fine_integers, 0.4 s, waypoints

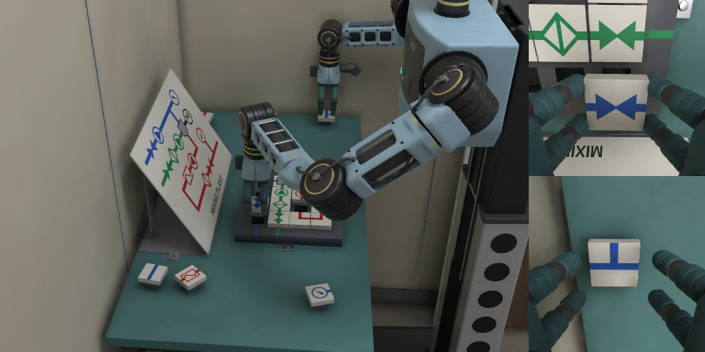R 242 -521 845, 0 0 -100, 7 100 0, 54, tips 18 -35 131, 19 35 131, -19 35 131, -19 -35 131. L 432 -15 859, 0 0 -100, 7 100 0, 43, tips 19 29 131, 19 -30 131, -19 -30 131, -19 29 130. Base. Camera 384 1282 1808, 2 -83 -56, -100 -2 -1
24158,-52090,84475,-1088,-31359,-31,5429,1818,-3525,13086,1857,3524,13103,-1857,3501,13089,-1857,-3501,13131,43164,-1494,85896,1047,31390,45,4263,1863,2873,13056,1857,-3009,13092,-1857,-3018,13092,-1857,2871,13046,0,0,0

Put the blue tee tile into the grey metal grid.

24158,-52090,83075,-1381,-31335,551,5461,1817,-3543,13088,1857,3548,13126,-1857,3531,13091,-1857,-3521,13088,43164,-1494,83896,1049,31389,49,2846,1863,1338,12649,1857,-475,12317,-1857,-489,12318,-1857,542,12299,-9,-7,0
